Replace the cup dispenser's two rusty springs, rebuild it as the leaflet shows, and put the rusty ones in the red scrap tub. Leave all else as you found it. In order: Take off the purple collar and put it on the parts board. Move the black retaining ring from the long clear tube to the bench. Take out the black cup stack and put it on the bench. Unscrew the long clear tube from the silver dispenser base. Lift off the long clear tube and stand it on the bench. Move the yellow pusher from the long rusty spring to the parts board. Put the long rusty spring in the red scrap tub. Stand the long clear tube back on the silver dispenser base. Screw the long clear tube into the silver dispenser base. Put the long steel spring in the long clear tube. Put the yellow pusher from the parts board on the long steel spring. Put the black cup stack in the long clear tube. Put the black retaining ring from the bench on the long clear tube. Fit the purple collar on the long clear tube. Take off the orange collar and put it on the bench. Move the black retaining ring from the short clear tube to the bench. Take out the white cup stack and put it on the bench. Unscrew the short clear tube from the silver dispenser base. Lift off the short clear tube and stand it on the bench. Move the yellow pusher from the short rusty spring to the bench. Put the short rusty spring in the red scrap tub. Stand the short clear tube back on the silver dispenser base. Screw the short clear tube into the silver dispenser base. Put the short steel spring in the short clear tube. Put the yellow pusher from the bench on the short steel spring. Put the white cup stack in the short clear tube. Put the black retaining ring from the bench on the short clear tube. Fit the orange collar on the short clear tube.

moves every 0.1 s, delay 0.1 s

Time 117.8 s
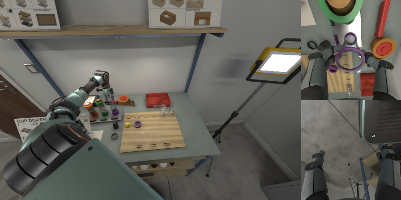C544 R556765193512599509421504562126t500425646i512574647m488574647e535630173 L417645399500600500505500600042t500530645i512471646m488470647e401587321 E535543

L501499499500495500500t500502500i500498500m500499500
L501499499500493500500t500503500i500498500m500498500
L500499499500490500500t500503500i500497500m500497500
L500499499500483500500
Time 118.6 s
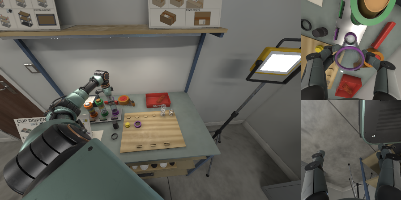C544 R556765193512599509421504562126t500425646i512574647m488574647e535630173 L417644399500600500453501588051t500534645i512467647m488466647e401587321 E535543

L500499498500443501500
L500498498500444501500
L501498498500445500500
L501498498500444500500
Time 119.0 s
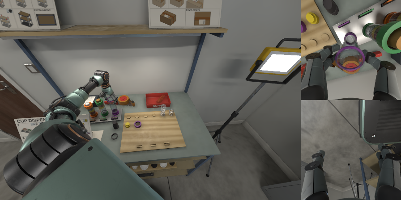C544 R556765193512599509421504562126t500425646i512574647m488574647e535630173 L417644399500600500403500525052t500535645i512466647m488466647e401587321 E535543

L501499498500444500500
L501499498501445500500
L500498498501444500500
L500498499500444500500
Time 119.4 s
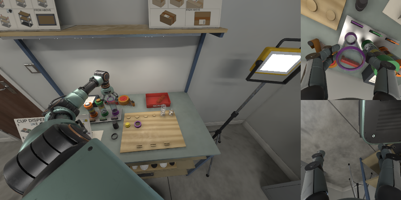C544 R556765193512599509421504562126t500425646i512574647m488574647e535630173 L417644399500600500416500445052t500535645i512466647m488466647e400586321 E535543

L501498499500445500500
L502499499500445500500
L501498499500444500500
L501498499500443500500
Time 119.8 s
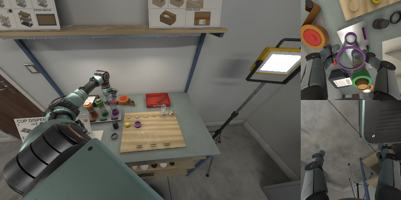C544 R556765193512599509421504562126t500425646i512574647m488574647e535630173 L417644399500600500482500402052t500535645i512466647m488466647e400586321 E535543

L500498499500443500500
L501499499500444500500
L501499499501443500500
L501498499501444500500
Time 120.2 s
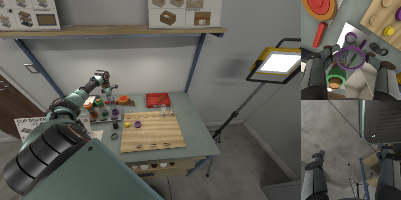C544 R556765193512599509421504562126t500425646i512574647m488574647e535630173 L418644399500600500561500421052t500535645i512466647m488466647e401587321 E535543

L500498499500444500500
L500498499500443500500
L500499499500446500500
L500498499500455500500
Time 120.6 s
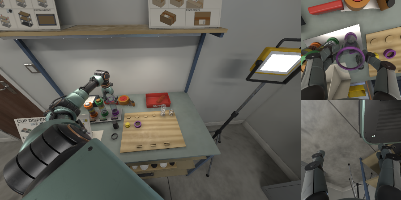C544 R556765193512599509421504562126t500425646i512574647m488574647e535630173 L418644399500600500600500491052t500535645i512466647m488466647e401587321 E535543

L500498499500467500500
L501499499500478500500
L501499499500487500500
L501498499501494500500
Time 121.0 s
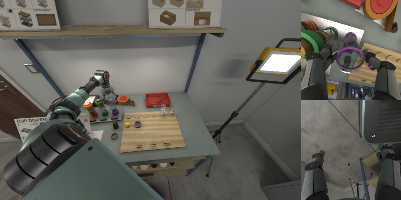C544 R556765193512599509421504562126t500425646i512574647m488574647e535630173 L418644399500600500594500534052t500535645i512466647m488466647e401587321 E535543

L500498499
L500499499500500500500
L500499498
hold
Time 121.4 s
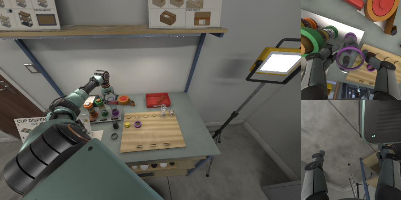C544 R556765193512599509421504562126t500425646i512574647m488574647e535630173 L418644399500600500593500538052t500535645i512466647m488466647e401587321 E535543

hold
L500499499500502500500t500496500i500504500m500504500
L500499499500504500500t500489500i500512500m500512500
L501499499500505500500t500494499i500505499m500505499
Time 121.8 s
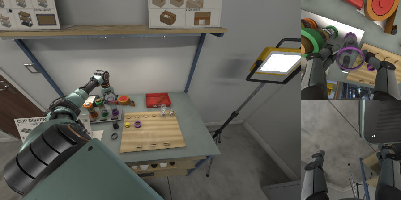C544 R556765193512599509421504562126t500425646i512574647m488574647e535630173 L417644399500600500593500536049t500533645i512468647m488467647e401587321 E535543

L501498499500505500500t500487497i500509498m500510498
L501498499500507500500t500478493i500515496m500517495
L500498499501510500500t500477492i500517495m500519494
L500498498501517500500t500476492i500519495m500521494
